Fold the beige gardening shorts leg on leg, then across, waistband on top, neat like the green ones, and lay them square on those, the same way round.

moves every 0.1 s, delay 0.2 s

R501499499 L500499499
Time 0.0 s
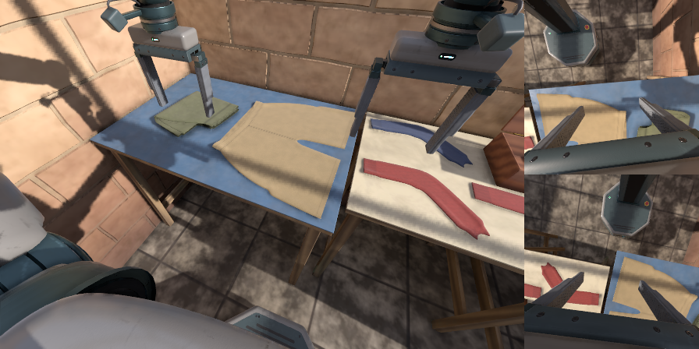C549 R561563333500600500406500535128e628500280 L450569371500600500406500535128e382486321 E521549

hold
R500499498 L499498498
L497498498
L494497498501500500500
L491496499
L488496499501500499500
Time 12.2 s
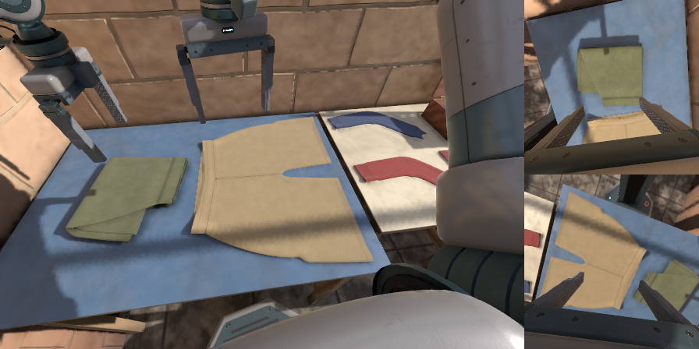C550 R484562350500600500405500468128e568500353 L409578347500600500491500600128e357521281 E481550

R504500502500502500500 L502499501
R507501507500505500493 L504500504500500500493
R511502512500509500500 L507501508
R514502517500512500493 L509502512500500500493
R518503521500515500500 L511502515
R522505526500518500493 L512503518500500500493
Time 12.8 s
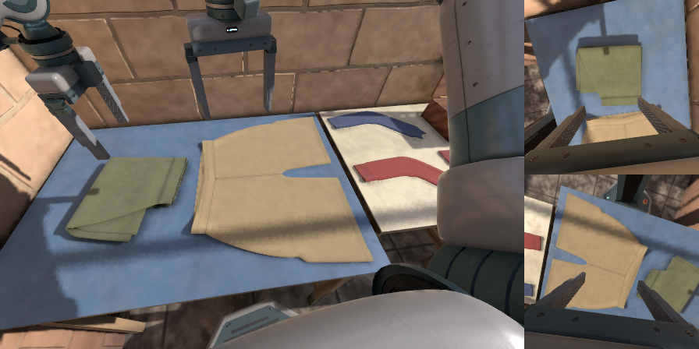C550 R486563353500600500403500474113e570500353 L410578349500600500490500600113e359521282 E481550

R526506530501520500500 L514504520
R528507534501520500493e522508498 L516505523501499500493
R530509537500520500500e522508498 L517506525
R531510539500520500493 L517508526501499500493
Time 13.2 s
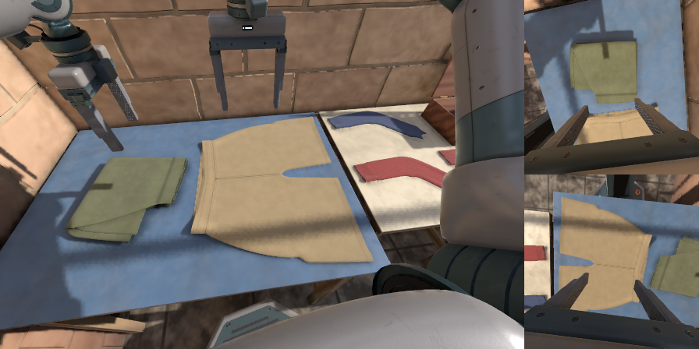C550 R493565362500600500400500495099e576503352 L414580356500600499490501600099e363522288 E481550

R532511540501520500500 L517509527
R532512539501520500493 L517510527500500500493
R532512539501520500500 L517510527
R532513539501521500493 L517512526501500500493
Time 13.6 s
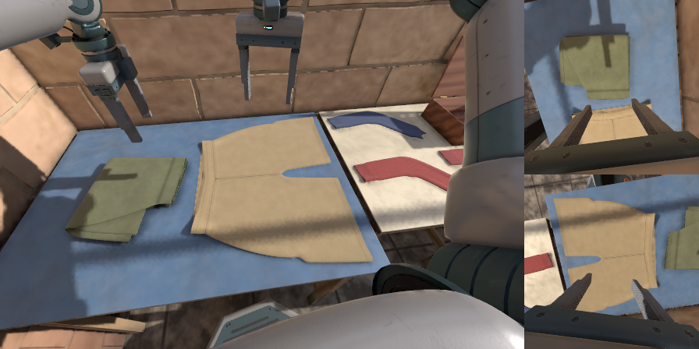C550 R503569376500600499402500519085e584506352 L420583365500600500489500599085e370523295 E481550

R531515539500521499500 L517513525e526507522
R530516538501520499493 L516514525501499500493e527506521
R529517538501520500500 L516514525
R529518538501520500493e505511502 L515515524501500500493
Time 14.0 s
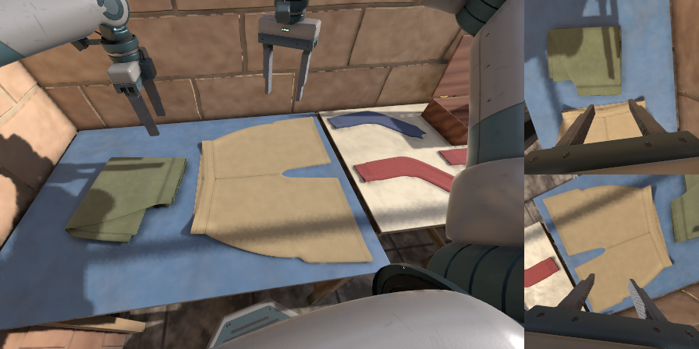C550 R514574390500600499409500542071e590511351 L426587374500600499489501599072e378526303 E481550

R530520538501520500500 L515517523
R529521537501520500493 L514519522501500500493
R527523536501520500500 L514520522
R527525535501520499493 L513520521501499500493
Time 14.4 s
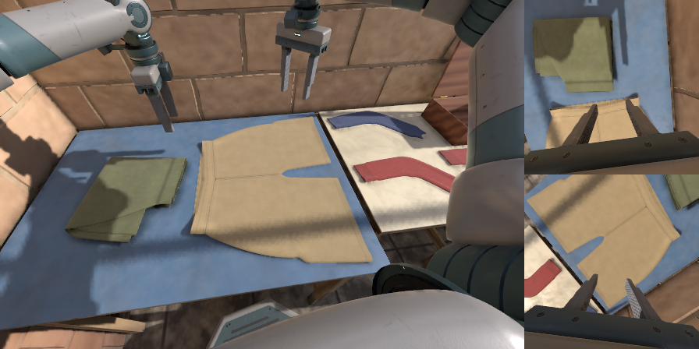C550 R524581403500600499422500563057e592515352 L431593383500600499489501599058e386528309 E481550

R526527534501520499500 L513521521
R525529533501520499493 L512522520501499501493
R524530533501520500500 L512524519
R523532531501521500500 L511525517
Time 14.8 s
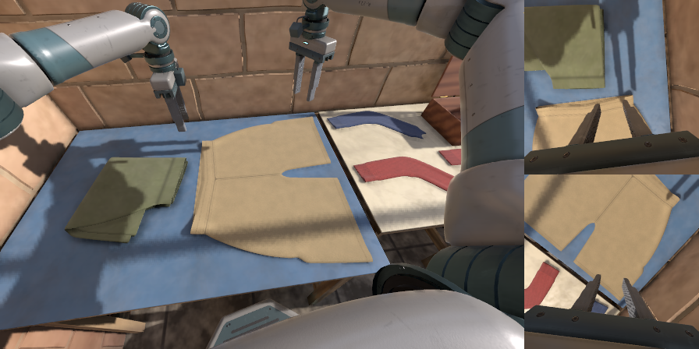C550 R533590416500600499439500579043e592520353 L436600391500600500488500599044e395533314 E481550

R521535530501521500500 L510526516
R520537528501520500500 L510526515
R518539525501520499500e482523510 L509526514
R516539522501519499500e481522509 L508526513
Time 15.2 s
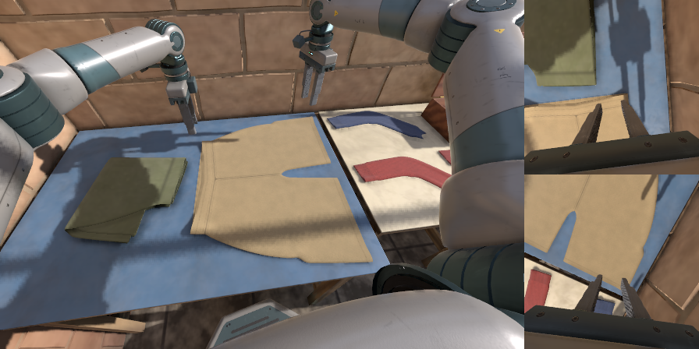C550 R540600426500600499458500591044e590527356 L439608397500600500488500599044e404539318 E481550

R512536519501516500500 L507525511
R510533515501512500500 L506523509
R507529512501507500500 L504519507
R505525508 L504516505
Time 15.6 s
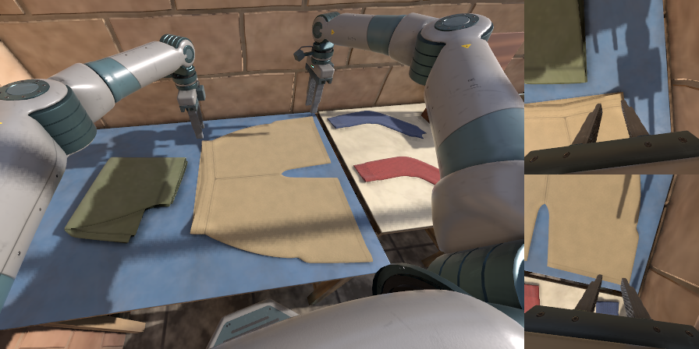C551 R546613434500600499479501598044e585534359 L442617402500600500488500599044e413545321 E481550

R504520506 L502512503
R503515503 L502509501
R501508501
L500502499
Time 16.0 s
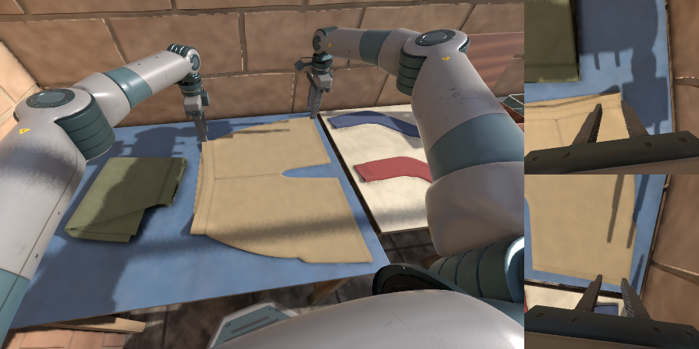C551 R549624438500600499485500599044e581540360 L444624405500600500488500599044e418549323 E481550

hold
hold
hold
hold
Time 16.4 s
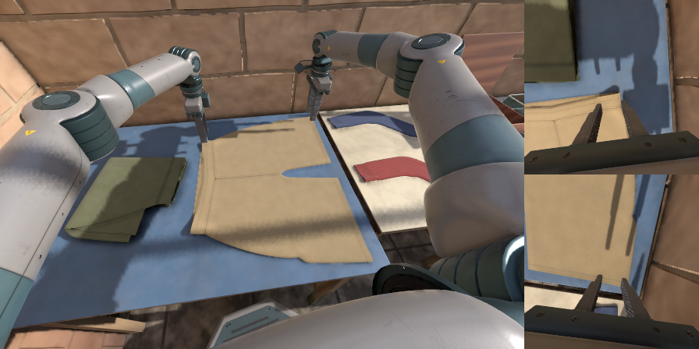C551 R549626439500600500485500599044e581542360 L444625405499600500488500599044e419550323 E481550

hold
R499497498 L499499497
R499496497 L499498496
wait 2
L499499498
hold
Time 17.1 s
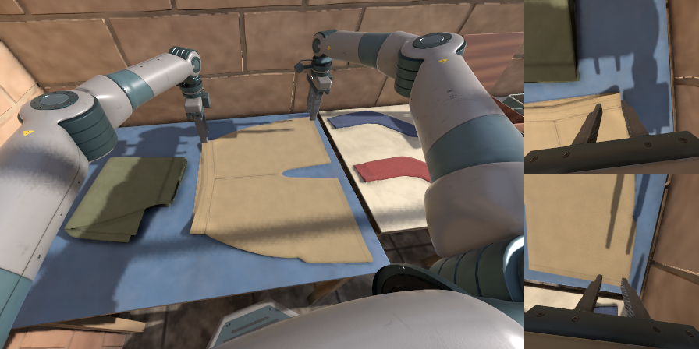C551 R549625439500600500485500599044e581541360 L444625405499600500488500599044e419550323 E481550

hold
R499500501 L499501498
R498501505500501500503 L498504499500499499503
R497504509 L498508499
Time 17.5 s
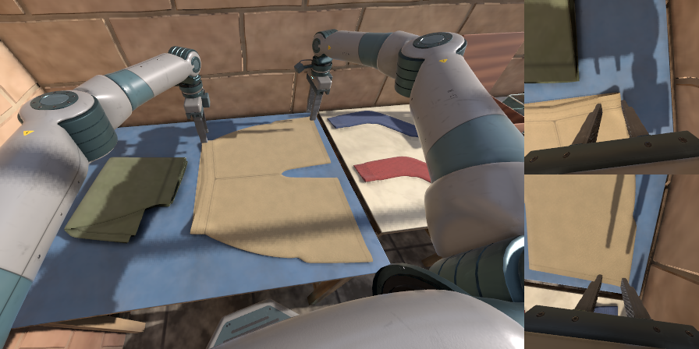C551 R549625439500600500485500599044e581541360 L444625405499600500488500599044e419550323 E481550

R497507511 L498511500
R497511510 L499512500
R498513508 L499513499500500500500
R498515505 L499513498
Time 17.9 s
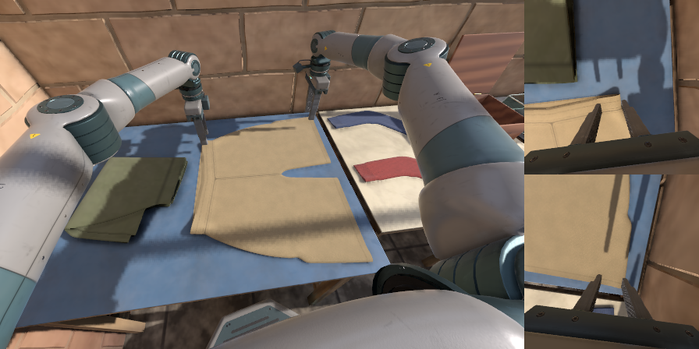C551 R548627442500600499486500599047e576544362 L443628405500600500487500599047e420552323 E481550

R499516503 L499513498
R499514501 L499511498
R499511499 L500508498
R499506498
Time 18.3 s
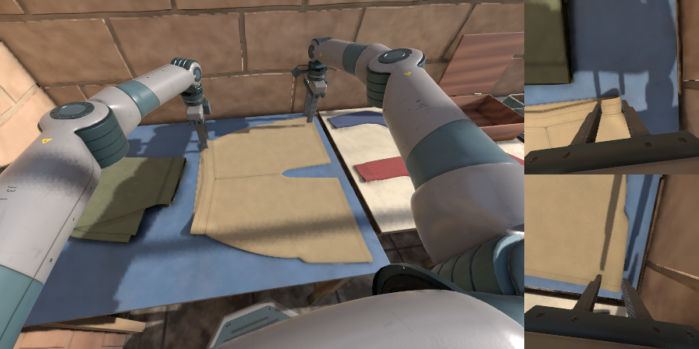C551 R547633445500600499486501599047e569549363 L443633406500600500487500599047e422555323 E481550

L500501497
hold
hold
hold
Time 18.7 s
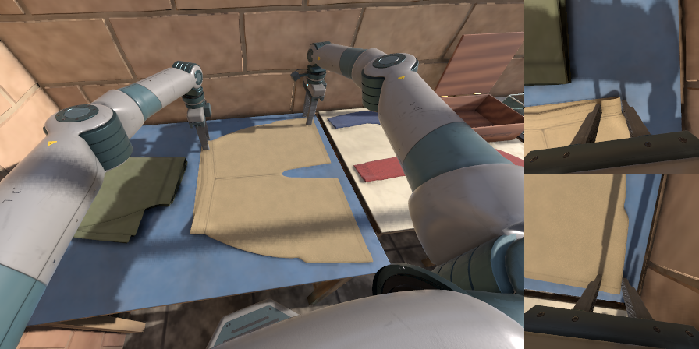C551 R547635445500600500486500599047e567551363 L443635406500600500487500599047e423557323 E481550

L499499498
hold
R500498496
hold
hold
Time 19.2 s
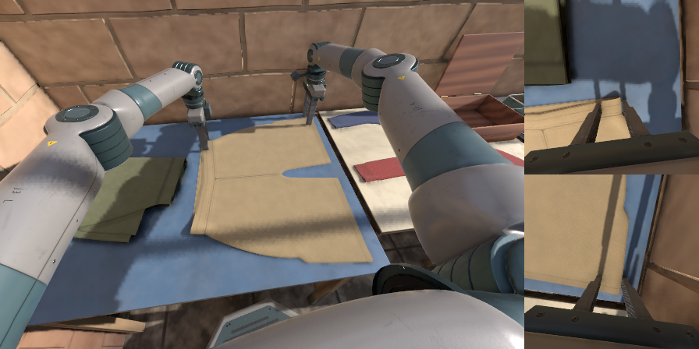C551 R547635445500600500486500599047e567552363 L443635406500600500487500599047e423557323 E481550

hold
hold
R500499497 L500500497
R500500497 L500501497
R500502497 L500502497
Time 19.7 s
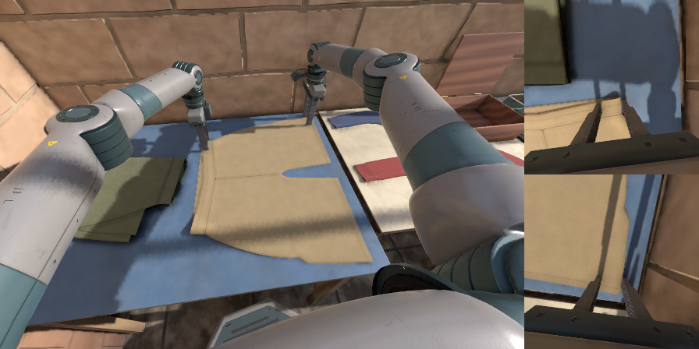C551 R547635445500600500486500599047e568551363 L443635406500600500487500599047e423557323 E481550

R499502497 L499503497
R499503497 L499503497
R499503497 L500503497
hold
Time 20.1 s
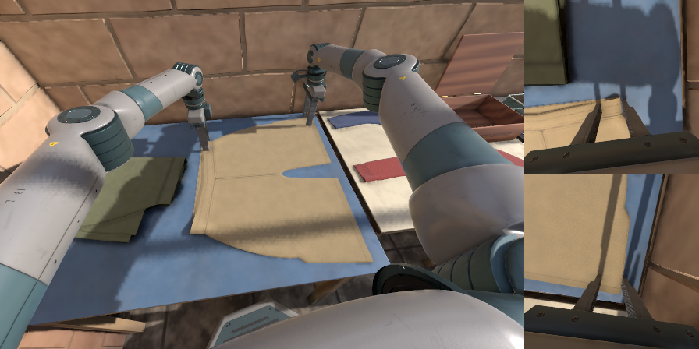C550 R548636445500600500486500599047e568552363 L443636406500600500487500599047e423557323 E481550

hold
hold
hold
hold
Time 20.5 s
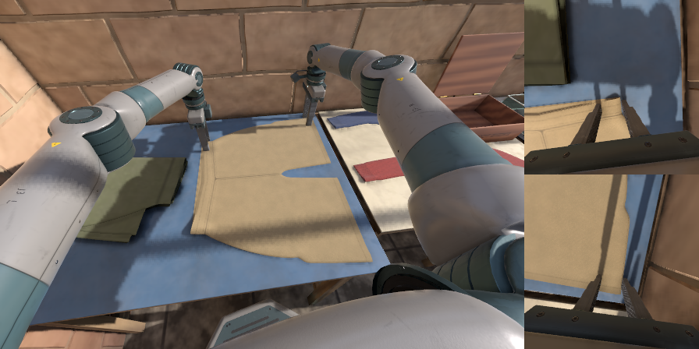C550 R547636445500600500486500599046e567552363 L443636406500600500487500599047e424558324 E481550

L499502498
hold
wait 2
R500503497501500500497 L500502497500500500496
R500503496 L500502496
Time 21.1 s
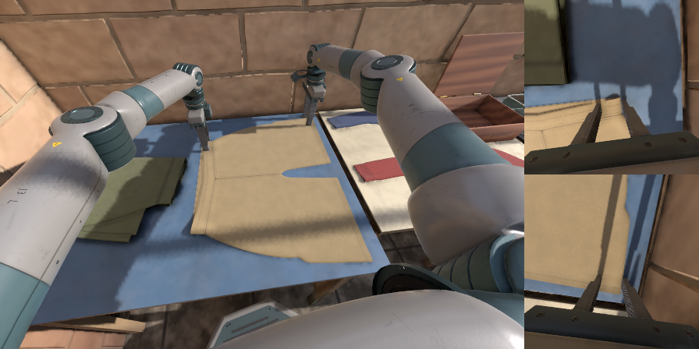C550 R547636445500600500486500599046e567552363 L443636406500600500487500599047e424558324 E481550

R500502495500500500494 L500502496500500500496
R500502495 L500502495
R500503495500500500496 L499502495501500500496
R500502494 L499502494
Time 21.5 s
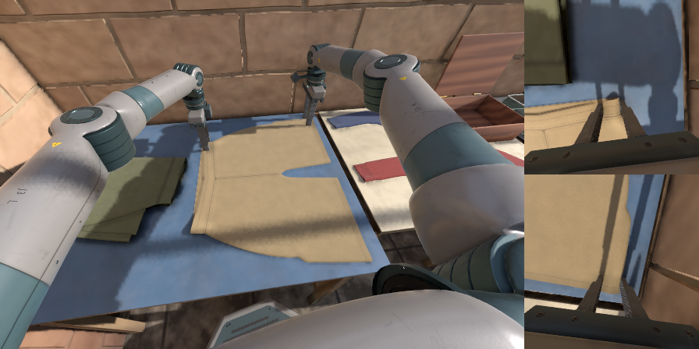C550 R548636445500600500486500599039e568552363 L444636406500600499487501599039e424558324 E481550

R500502495501500500495 L499502495501500500495
R501502494 L500502495
R501502495500500500496 L500503495500500500496
R501502495
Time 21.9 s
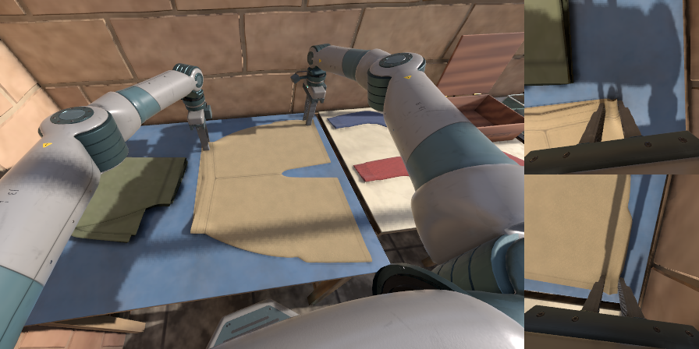C550 R548636444500600500486500599030e570551363 L444636405500600500487500599030e420557323 E481550

R501502495500501500496 L500502495500500499496
R501502494 L500502494
R501502495500500500496 L500502494500499500496
R501502495 L499503494
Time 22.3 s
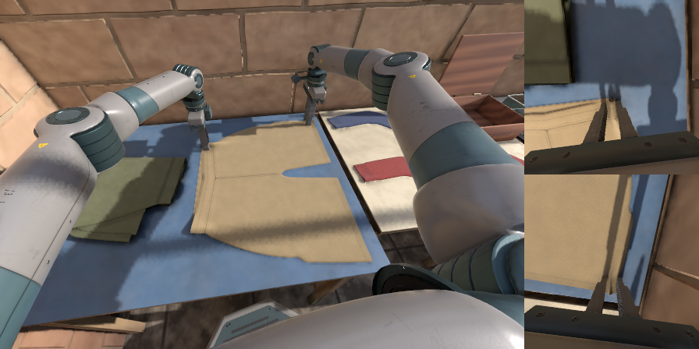C550 R548636443500600500486500599022e572550363 L444636404500600500487500599022e419557323 E481550

R501502495500500500496 L499503495500500500496
R501502494 L499502495
R501502494500500499496 L499502495500500500496
R501502494500500499500 L499503494
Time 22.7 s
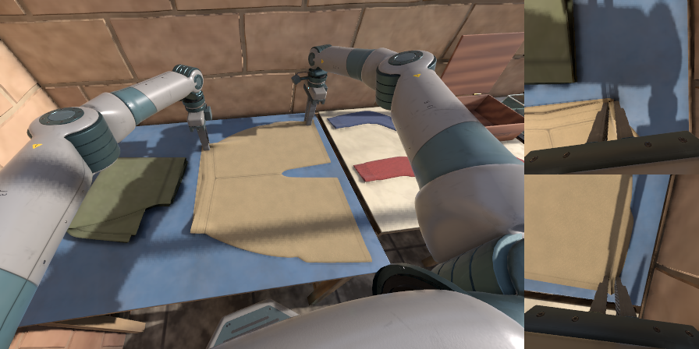C550 R548636442500600500486500599014e574550362 L444636403500600500487500599014e417557322 E481550

R501502495500500500497 L499503495500500500497
R501503495 L499502495
R501502495 L499502495
hold
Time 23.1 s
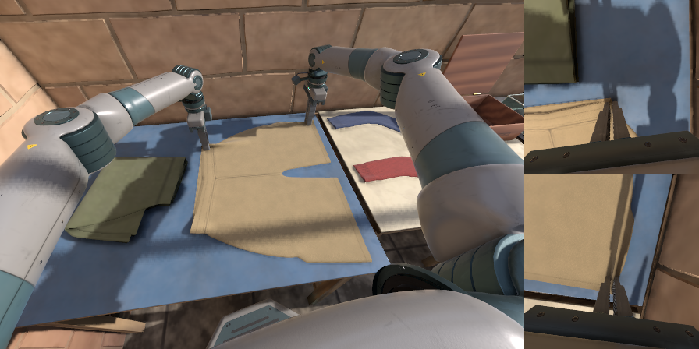C550 R548636441500600500486500599007e576549362 L444636402500600500487500599007e415557322 E481550

L499503497
R501503497
hold
hold
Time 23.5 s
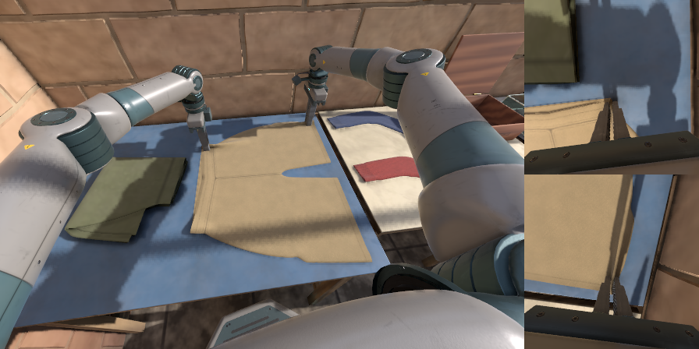C550 R548636440499600500486500599007e578549362 L444636401501600500487500599007e414557322 E481550

hold
hold
hold
L499502497
hold
L499503497
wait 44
R501499496 L499500497
R501495495 L499498496
R501490494500500499500 L499495495
R501484493 L499491494
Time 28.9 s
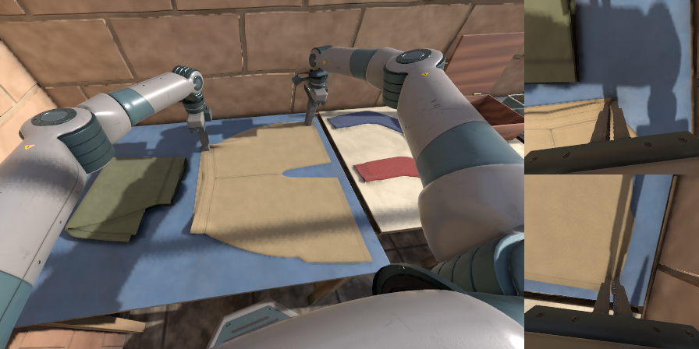C550 R548636440499600500486500599007e578549362 L444636401500600500487500599007e414557322 E481550

R501478491 L499488494
R501474489 L499485493
R501472487 L500483492
R501470485500501500500 L499482490
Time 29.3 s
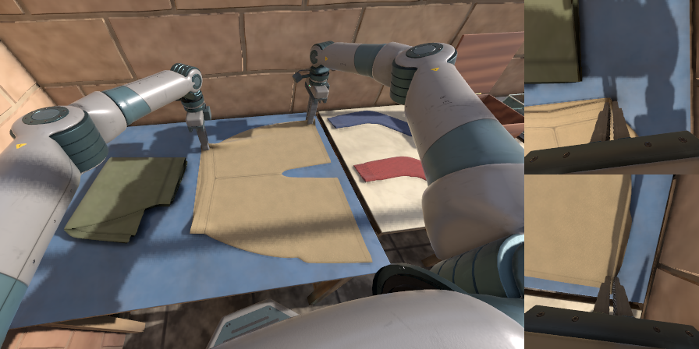C551 R548633438500600500486500599007e581545360 L444634400500600500487500599007e412556320 E481550

R501467483 L500481489
R502465480 L500480487
R502465479 L500480487
R502466477 L501480486500501500500
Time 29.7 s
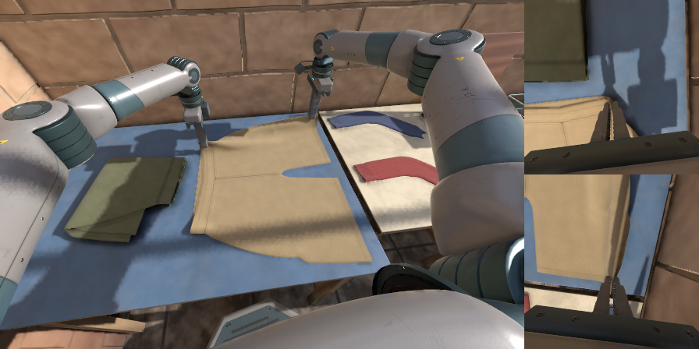C551 R549623434500600501487500599007e588539358 L445628397500600500487500599007e408553320 E481550

R501468476 L501481486
R502469476499501500500 L501482485e491488498
R502470475e514484491 L501482485
R502470475e513483491 L500482485
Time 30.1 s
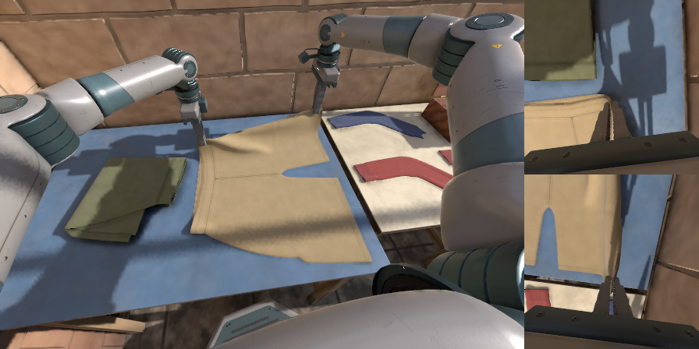C550 R550611427500600501487499599007e595532354 L445622393500600500488500599007e403549318 E481550

R502471474 L500483484
R501472473 L501484483
R502473473 L501484484
R502473473 L501484484
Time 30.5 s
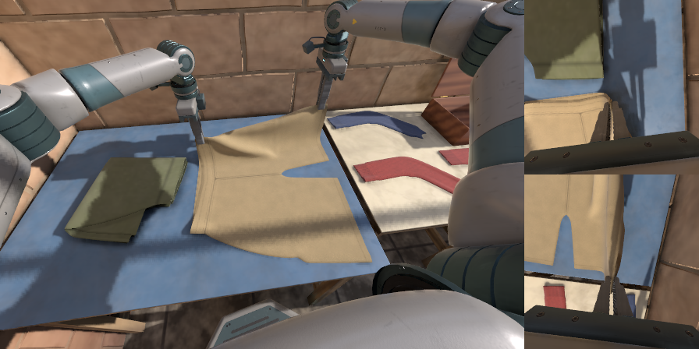C550 R550603420500600500488500599007e602526350 L445617389500600500488500599007e398545317 E481550

R502474473 L501485483499501500500
R502474472500501499500 L501485483
R502475471 L501485482500501500500
R503476469501501500500 L501485482501500500500
